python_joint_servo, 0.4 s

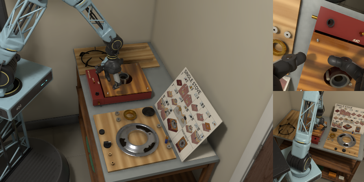R joints -31 26 13 121 -11 34 -89, 462 365 139, 0 -1 -100, -79 62 -1, 46, tips 0 -39 164, 30 121 161, 0 30 160, -30 123 159. Torso joints 483. Base. Camera 999 -851 1247, -23 72 -65, 93 37 8
arm.servo_j([-0.548, 0.451, 0.231, 2.112, -0.196, 0.601, -1.559])
arm.gripper.move(0.046)
arm.move_thumb(0.000, -0.039, 0.164)
arm.move_index(0.030, 0.121, 0.161)
arm.move_middle(0.000, 0.030, 0.160)
arm.move_ring(-0.030, 0.123, 0.159)
torso.move(0.483)
base.move(0.000, 0.000, 0.000)

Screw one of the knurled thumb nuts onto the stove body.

arm.servo_j([-0.553, 0.458, 0.165, 2.114, -0.136, 0.580, -1.370])
arm.gripper.move(0.029)
arm.move_thumb(0.000, -0.032, 0.161)
arm.move_index(0.030, 0.123, 0.160)
arm.move_middle(0.000, 0.016, 0.155)
arm.move_ring(-0.030, 0.122, 0.159)
